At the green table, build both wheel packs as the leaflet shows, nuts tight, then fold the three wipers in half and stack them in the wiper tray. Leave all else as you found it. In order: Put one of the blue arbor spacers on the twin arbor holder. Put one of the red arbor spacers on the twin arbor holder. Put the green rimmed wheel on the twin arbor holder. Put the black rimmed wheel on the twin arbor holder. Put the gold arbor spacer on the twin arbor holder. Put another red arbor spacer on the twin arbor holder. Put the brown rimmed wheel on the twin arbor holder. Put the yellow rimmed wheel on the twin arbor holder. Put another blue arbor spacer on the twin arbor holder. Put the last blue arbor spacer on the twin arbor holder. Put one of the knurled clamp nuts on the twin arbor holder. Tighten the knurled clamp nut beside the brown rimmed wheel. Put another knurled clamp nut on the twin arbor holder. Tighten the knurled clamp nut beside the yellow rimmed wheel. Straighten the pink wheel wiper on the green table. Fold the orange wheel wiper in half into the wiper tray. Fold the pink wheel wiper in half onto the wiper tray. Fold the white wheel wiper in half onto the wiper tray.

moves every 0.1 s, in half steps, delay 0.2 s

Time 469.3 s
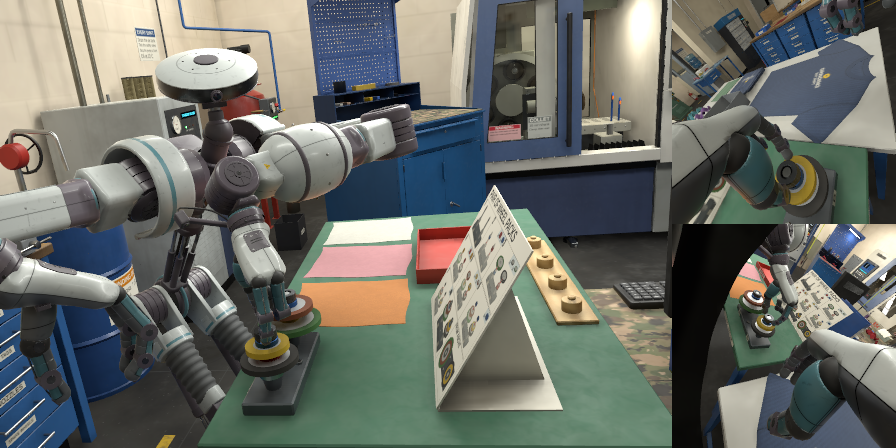C516 R418578396500600500580500560059t521518654i530597655m506597655e324544453 L459597458500600500448500585023t513473654i531416655m509444587e528536564

Lt501486498i500513498
Lt498488498i501512498
L500500500i503511497
Lt496488498i504512497
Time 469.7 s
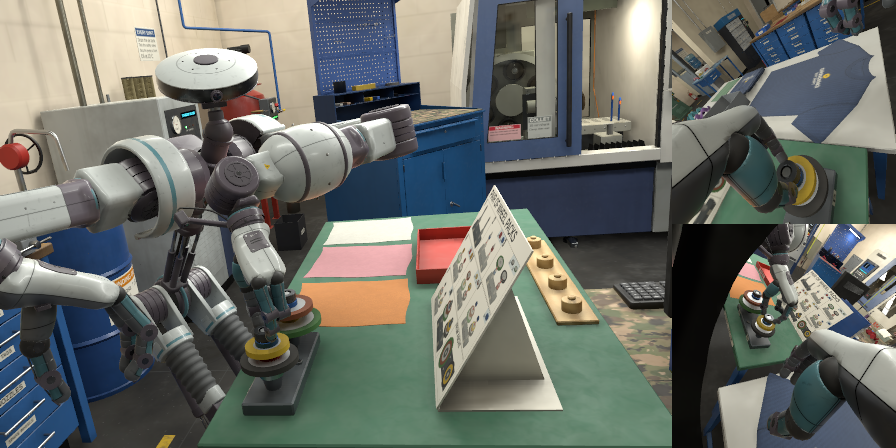C516 R418578396500600500580500560059t521518654i530597655m506597655e324544453 L459597458500600500448500585019t521471653i523419654m509444587e528536564

Lt495487498i506512497
Lt493486498i506513497
Lt492484498i506514497
Lt492483499i505515497
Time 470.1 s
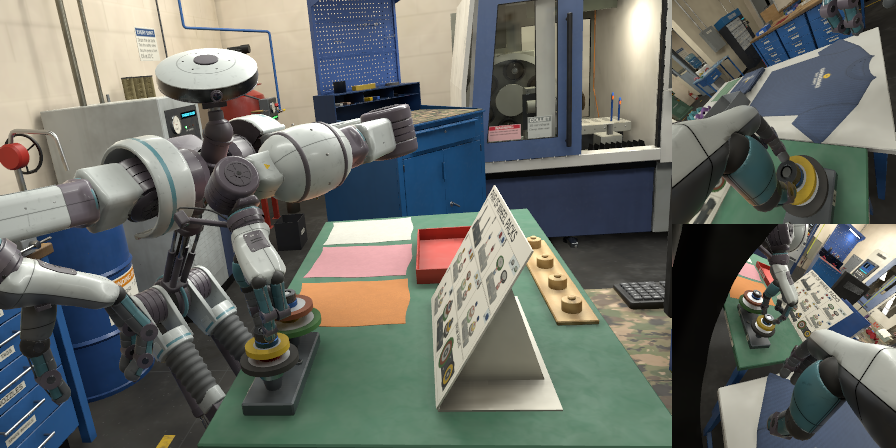C516 R418578396500600500580500560059t521518654i530597655m506597655e324544453 L459597458500600500448500585018t519471653i528420655m509444587e528536564

Lt494483498i504515496
Lt496483498i501515496
Lt492495499i503503500
Lt491498499i504499500
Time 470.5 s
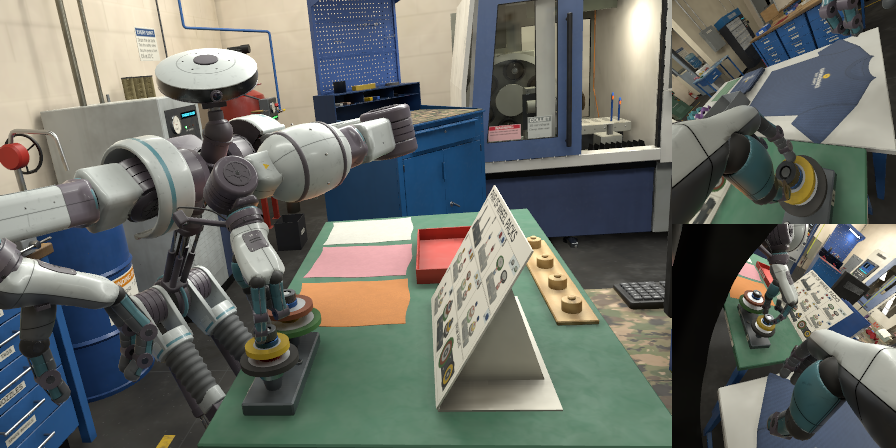C516 R418578396500600500580500560059t521518654i530597655m506597655e324544453 L459597458500600500448500585012t510468655i539425655m509444587e527536564

Lt492499499i504497500
Lt500504500i499495500
Lt509508500i491492500
Lt517509500i484491500
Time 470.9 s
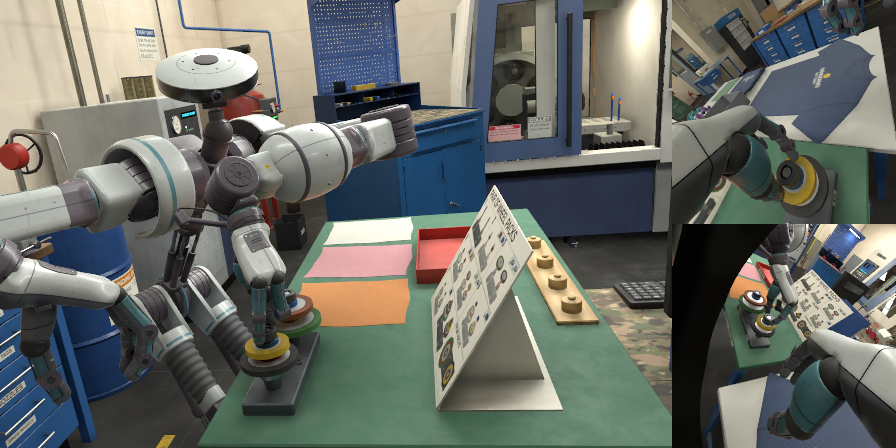C516 R418578395499600500580500560059t521518654i530597655m506597655e324544453 L460597458500600500448500585011t500466654i544424655m509444587e528536564

Lt518507499i484494500
Lt512501499i490500500
Lt505493499i496507499
Lt502488499i500513498
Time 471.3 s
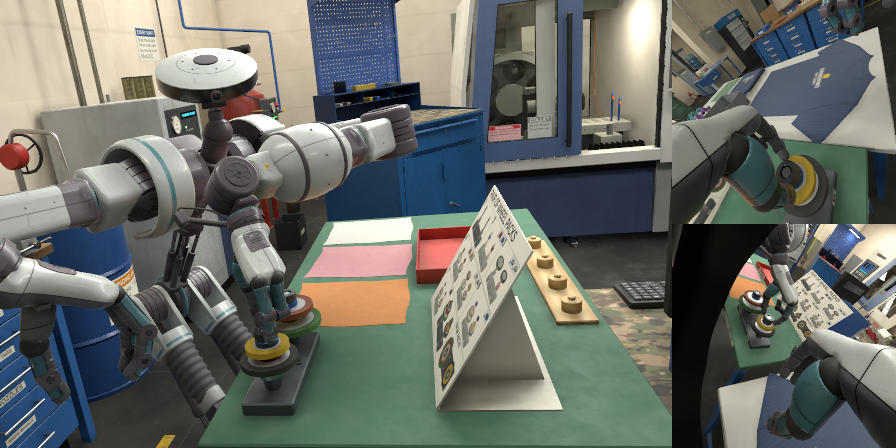C516 R418578396500600500580500560059t521518654i530597655m506597655e324544453 L459597458500600500448500585025t519475654i526415655m509444587e528536564

Lt499487498i501513497
Lt498488498i502512497
Lt497488498i503512497
Lt496487498i505512497
Lt494486498i506513497
Lt493485498i506514497
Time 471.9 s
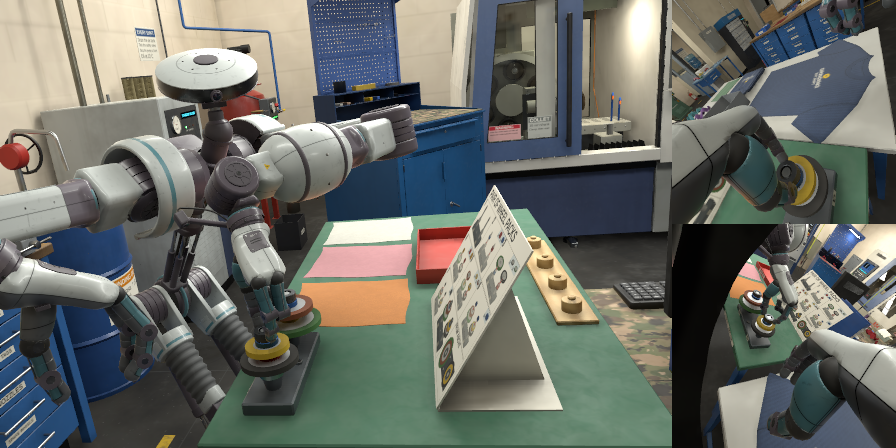C516 R418578395500600500580500560059t521518654i530597655m506597655e324544453 L459597458500600500448500585020t520472653i525419655m509444587e528536564

Lt493484498i505515497
Lt494483498i504515497
L500500500t495483498i502515496
Lt491494499i504505499
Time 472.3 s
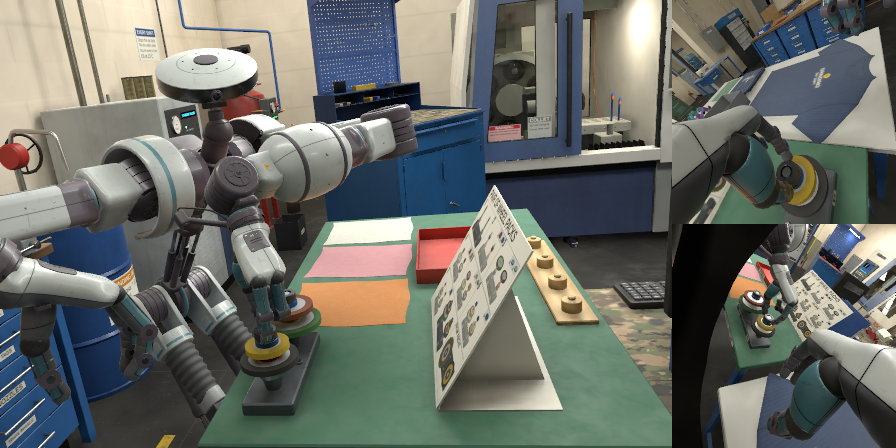C516 R418578396500600500580500560059t521518654i530597655m506597655e324544453 L459597458500600500447500585016t514470654i534421655m509444587e528536564

Lt491497499i504500500
Lt491499499i504498500
L503500500t498502500i502496500
Lt506506500i495493500
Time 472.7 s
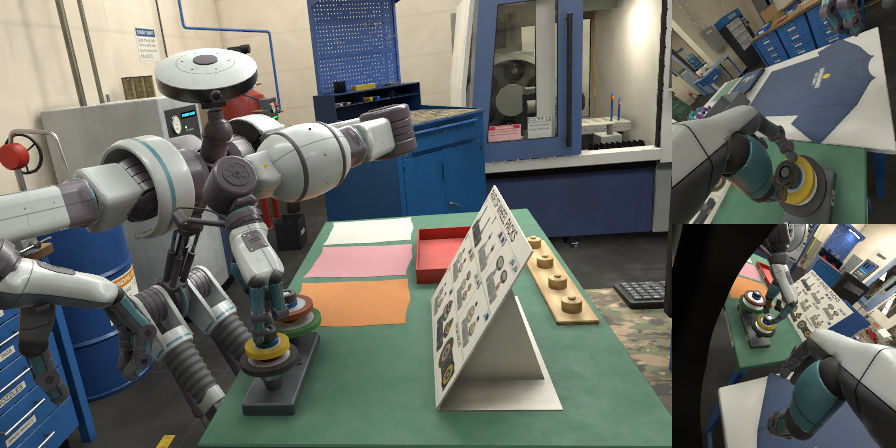C516 R417578396500600500580500560059t521518654i530597655m506597655e323544453 L459597458500600500448500585010t503466654i542426655m509444587e527536564

Lt514509500i486491500
Lt518508500i482493500
Lt514504499i487497499
Lt508496499i494504499
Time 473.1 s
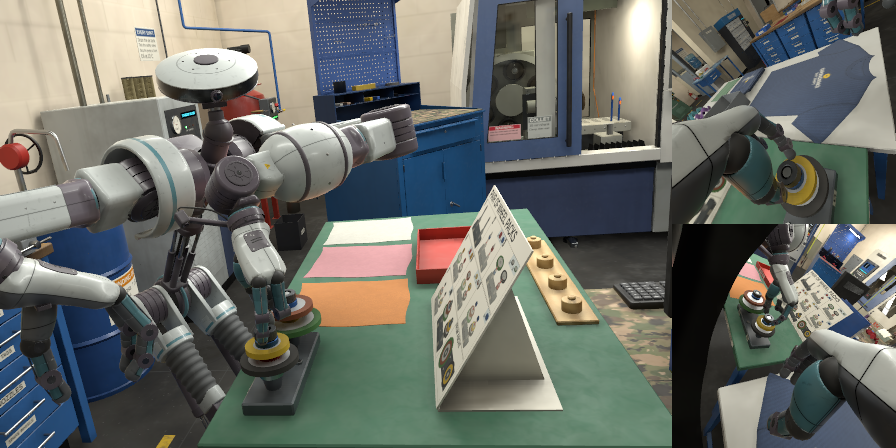C516 R418578396500600500580500560059t521518654i530597655m506597655e324544453 L459597458500600500448500585019t508471654i537418655m509444587e528536564

Lt503489498i499511498
Lt502487498i501513498
Lt499488498i502512498
Lt498488498
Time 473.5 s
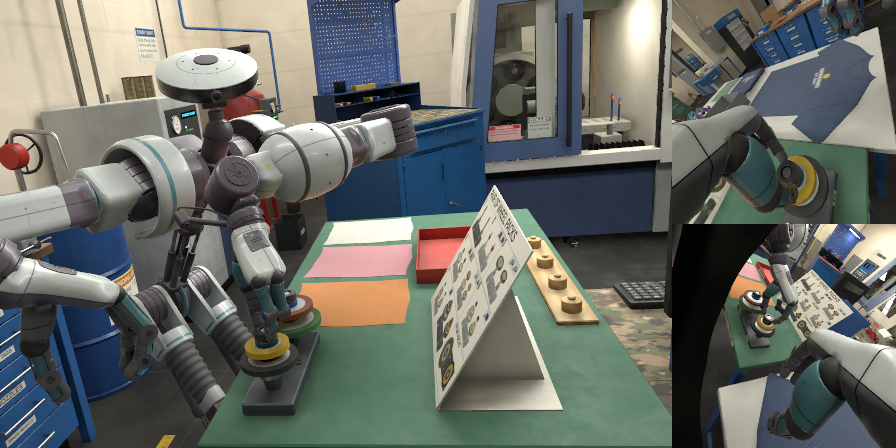C516 R418578396500600500580500560059t521518654i530597655m506597655e324544453 L459597458500600500448500585021t521472653i524418654m509444587e528536564

Lt496487498i504512497
Lt495486498i506513497
Lt493485498i506514497
Lt493484498i506514497
Lt494484498i505515496
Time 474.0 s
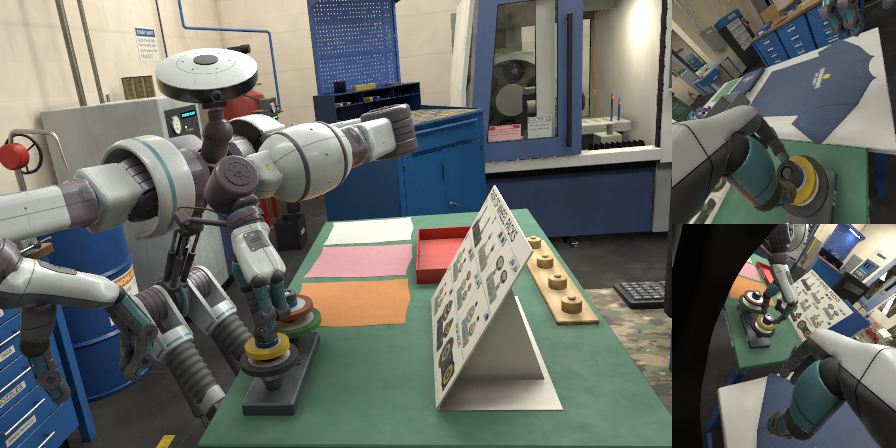C516 R418578396500600500580500560059t521518654i530597655m506597655e324544453 L459597458500600500448500585018t518471653i528419655m509444587e528536564

Lt495483498i503515496
Lt496483498i500515496
Lt491496499i503501500
Lt490498499i504498501
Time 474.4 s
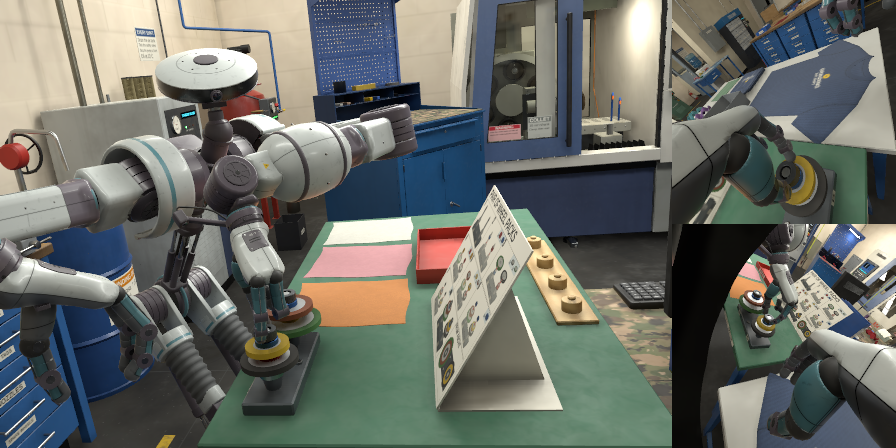C516 R418578396500600500580500560059t521518654i530597655m506597655e323544453 L459597458499600500448500585013t511468654i539425654m509444587e527536564

Lt492500499i503496501
L503500500t502505500i498494500
Lt511508500i490491500
Lt517509500i483491500
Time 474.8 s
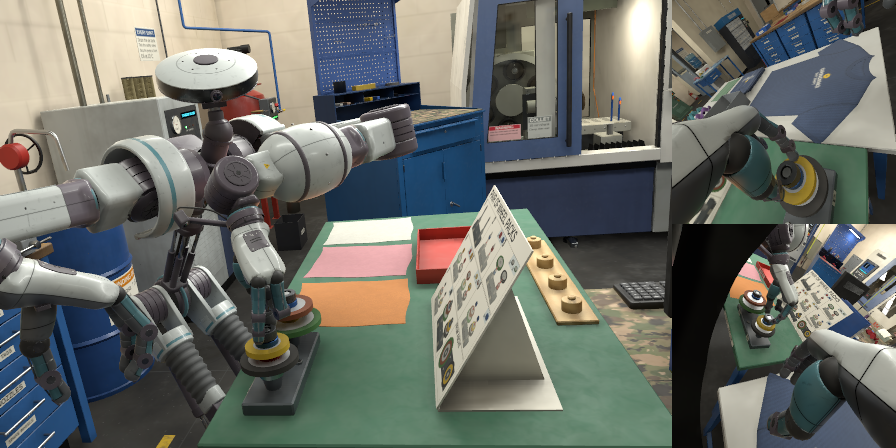C516 R418578396500600500580500560059t521518654i530597655m506597655e324544453 L460597458500600500448500585011t500466654i544425655m509444587e528536564

Lt516506499i484494499
Lt510500499i490502499
Lt505492499i497509499
Lt502487498i500513498
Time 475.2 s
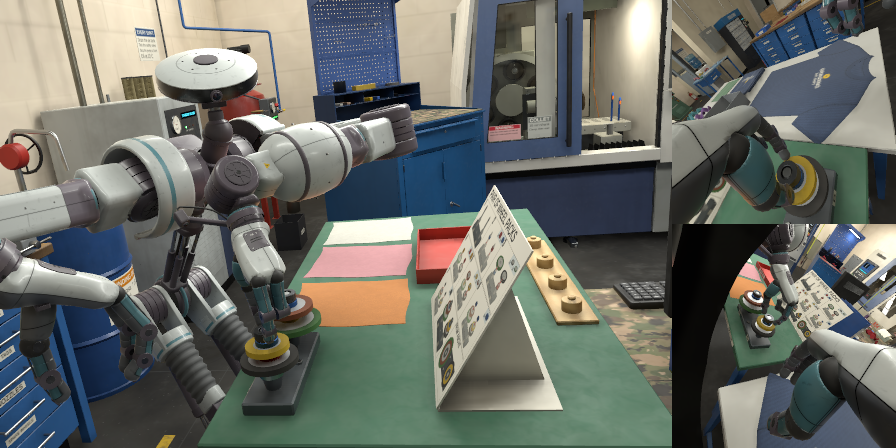C516 R418578396500600500580500560059t521518654i530597655m506597655e324544453 L459597458500600500448500585025t517475654i527414655m509444587e528536564

Lt499487498i502513498
Lt498488498
Lt497488498i504512497
Lt496487498i506512497
Lt494486498i507513496
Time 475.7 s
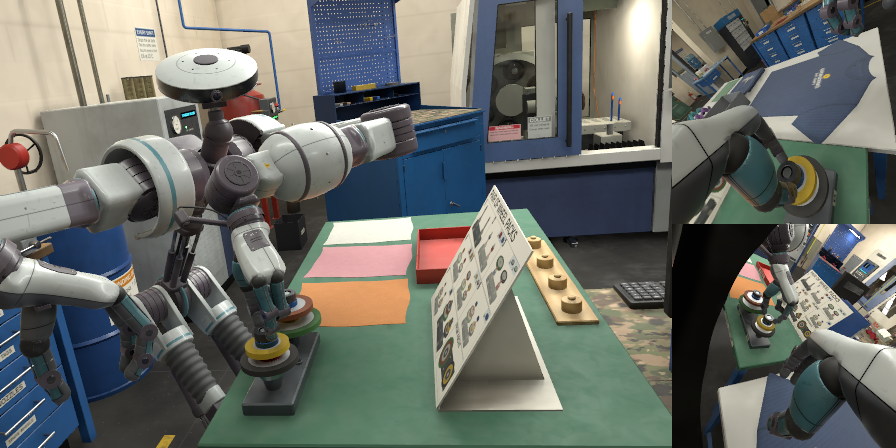C516 R418578396500600500580500560059t521518654i530597655m506597655e324544453 L459597458500600500448500585020t520472653i524419655m509444587e528536564

Lt493485498i506514496
Lt493484498i505514496
Lt494483498i503515497
Lt495483498i501515497
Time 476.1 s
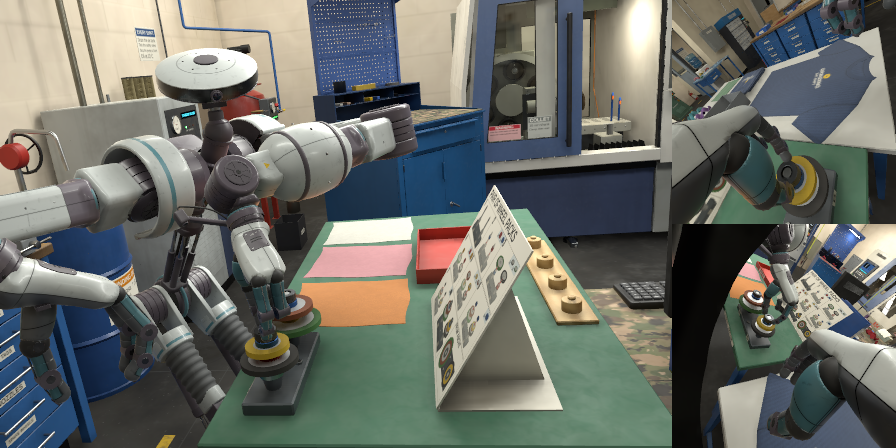C516 R418578396500600500580500560059t521518654i530597655m506597655e324544453 L459597458500600500448500585017t515470654i532421655m509444587e528536564

Lt492495499i504503500
Lt490498499i504499500
Lt491499499i504497500
L503502500t498503500i500495500
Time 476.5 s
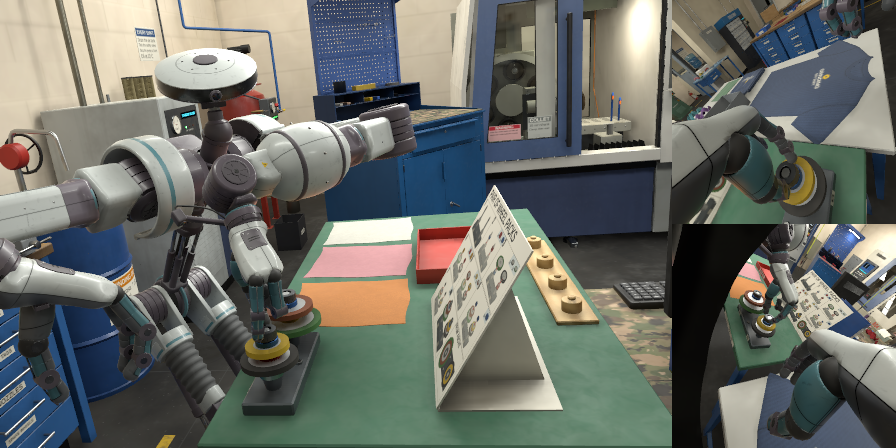C516 R417578396500600500580500560059t521518654i530597655m506597655e323544453 L458596458500600500448500585011t508467654i540427655m509444587e527536564

Lt508507500i493492500
Lt516509500i486491500
Lt518508500i483493500
Lt513503499i488499499
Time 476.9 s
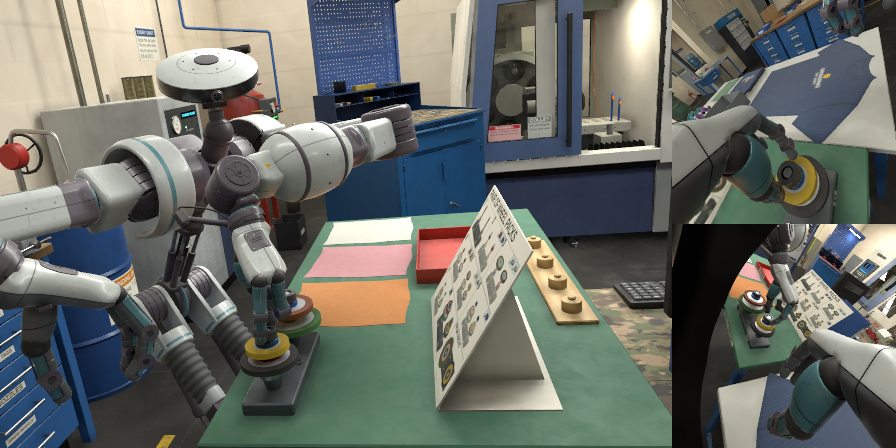C516 R418578395499600500580500560059t521518654i530597655m506597655e324544453 L460597458500600500448500585015t503468654i541421655m509444587e528536564

Lt507495499i495506499
Lt503488498i500512498
Lt502487498i501513498
Lt498488498
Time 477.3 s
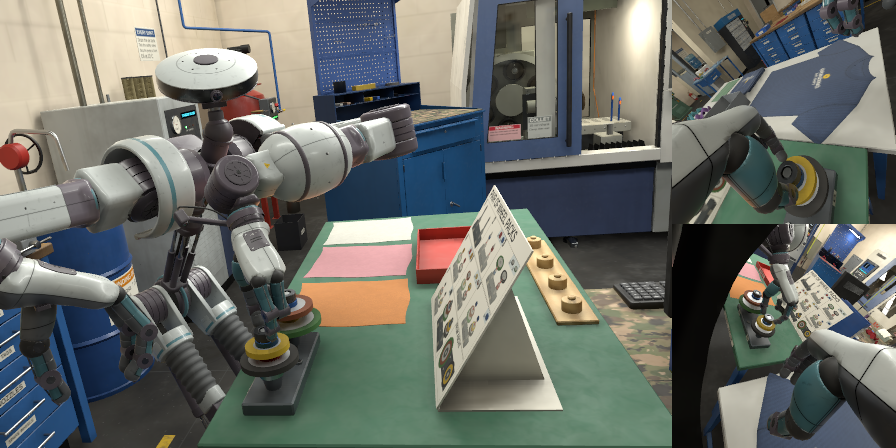C516 R418578396500600500580500560059t521518654i530597655m506597655e324544453 L459597458500600500448500585023t521474653i524417654m509444587e528536564

Lt497488498i503512497
Lt496487498i505512497
Lt494486498i506513497
Lt493485498i506514497
Lt493485499i505514497
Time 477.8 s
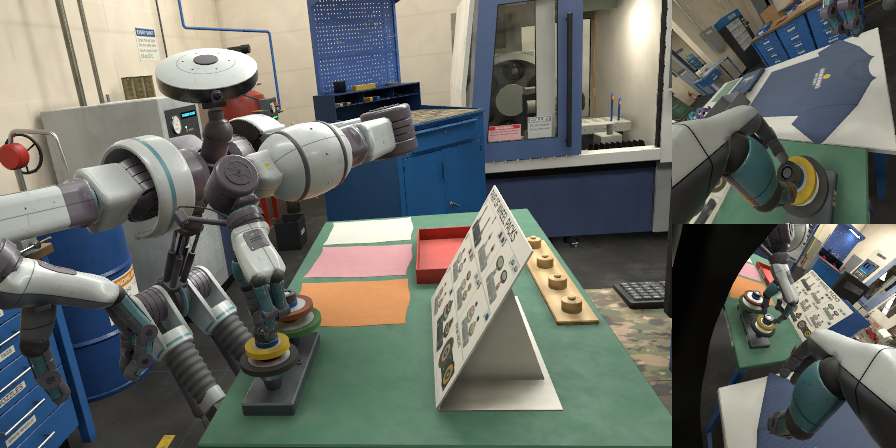C516 R418578396500600500580500560059t521518654i530597655m506597655e324544453 L459597458500600500448500585019t520471653i526419655m509444587e528536564

Lt494484499i504515497
Lt495484498i503515497
Lt496484498
Lt491497499i504500500
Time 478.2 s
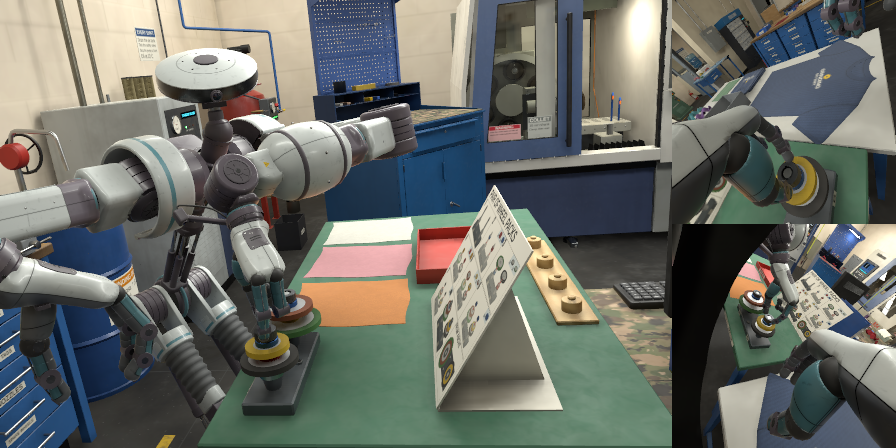C516 R418578396500600500580500560059t521518654i530597655m506597655e324544453 L459596458500600500447500585014t512468655i536423655m509444587e527536564

Lt489500498i505496500
Lt493501498i503494500
Lt503506499i497492500
Lt512509500i488491500
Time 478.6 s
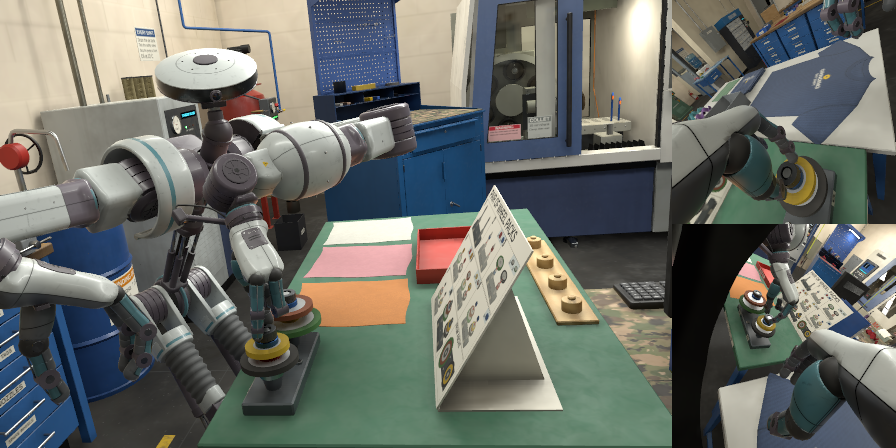C516 R418578396500600500580500560059t521518654i530597655m506597655e324544453 L459596458500600500448500585009t503465654i542426654m509444587e527536564

Lt518509500i483492500
Lt515505500i485497500
Lt509498500i492503500
Lt504490499i498510499
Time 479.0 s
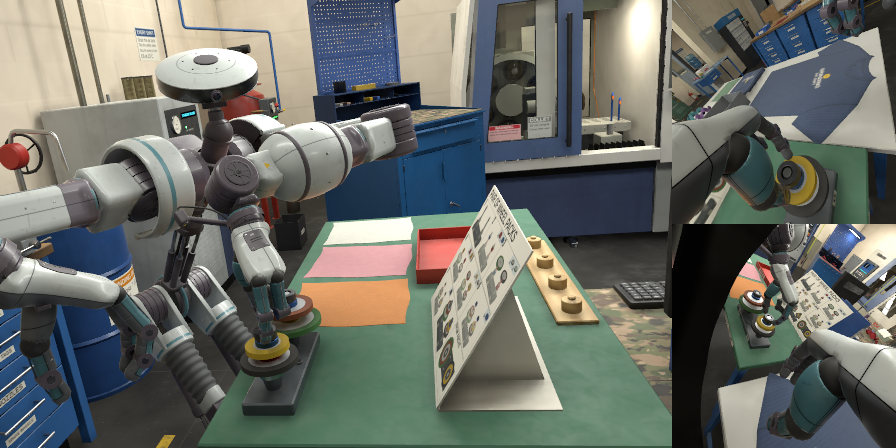C516 R418578396500600500580500560059t521518654i530597655m506597655e324544453 L459597458500600500448500585023t513473653i531416655m509444587e528536564

Lt502487498i501513497
Lt499488498i502512497
Lt498488498i503512497
Lt497488498i504512497
Lt495487498i505513497
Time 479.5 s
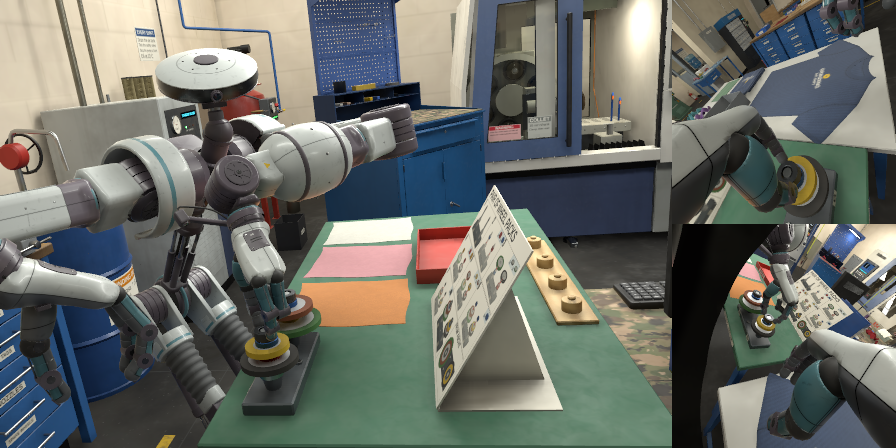C516 R418578396500600500580500560059t521518654i530597655m506597655e324544453 L459597458500600500448500585020t521472653i524419654m509444587e528536564

Lt493486498i506514497
Lt493485499i506514497
Lt494484499i505515497
Lt494483498i503515496
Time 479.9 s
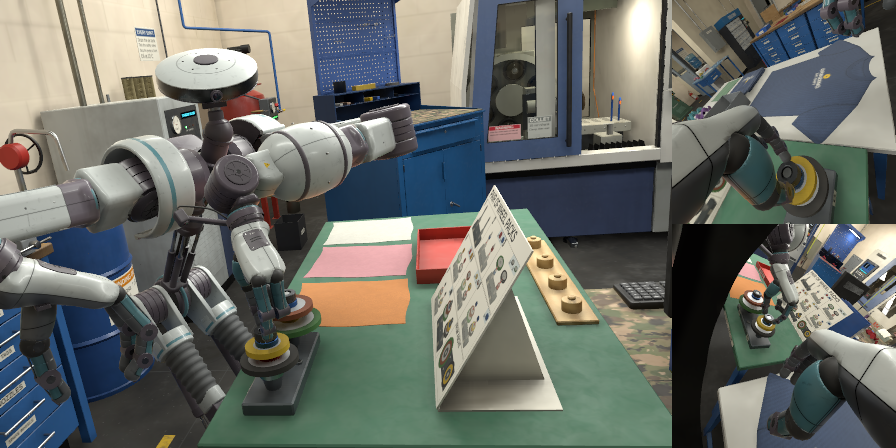C516 R418578396500600500580500560059t521518654i530597655m506597655e324544453 L459596458500600500448500585017t515470653i531421655m509444587e528536564

Li501515497
Lt498488498i500509497
Lt495493499i502503499
Lt490498499i504497500
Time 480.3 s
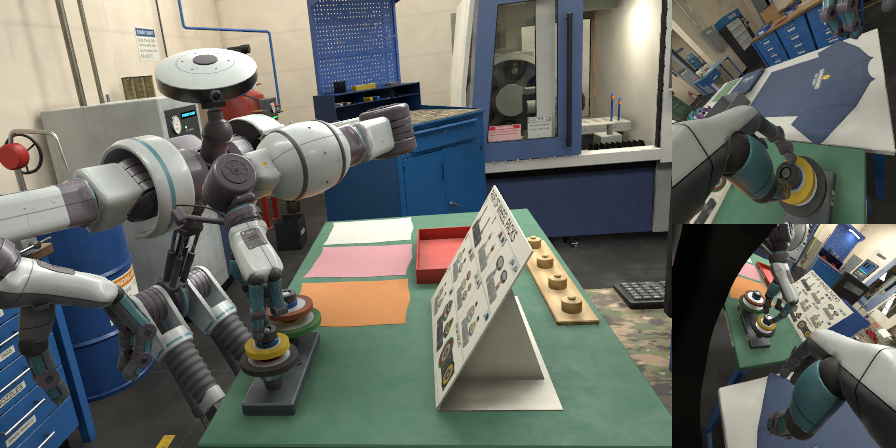C516 R417578396500600500580500560059t521518654i530597655m506597655e323544453 L458596458499600500448500585010t510466655i539428654m509444587e527536564

Lt491500499i504495501
Lt500505499i498492501
Lt510509499i490490500
Lt517509500i483491500
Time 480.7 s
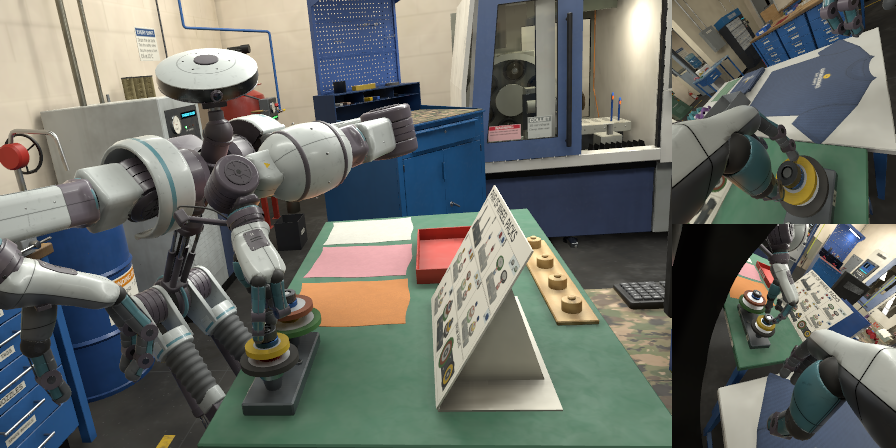C516 R418578396499600500580500560059t521518654i530597655m506597655e324544453 L460597458500600500448500585011t501466654i544425655m509444587e528536564

Lt516507500i484494500
Lt499498500i501500500m500500501
Lt503498500i495497500m500501505
Lt504498500i496497500m500501505
